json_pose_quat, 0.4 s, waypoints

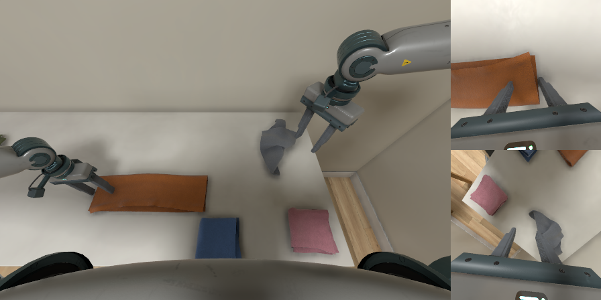R 460 -252 1058, 0 0 -100, 83 56 0, 55. L 385 478 843, 0 -10 -99, -4 99 -10, 70. Base. Head 0 55. Camera 126 1 1489, 57 0 -82, 0 -100 0
{"right": {"position": [0.460, -0.252, 1.058], "rotation": [0.001, -0.471, -0.882, -0.001], "gripper": 0.055}, "left": {"position": [0.385, 0.478, 0.843], "rotation": [0.001, 0.020, -0.998, 0.052], "gripper": 0.070}, "base": [0.000, 0.000, 0.000], "head": [0.000, 0.960]}

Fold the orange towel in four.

{"left": {"position": [0.385, 0.478, 0.840]}, "head": [0.000, 0.959]}
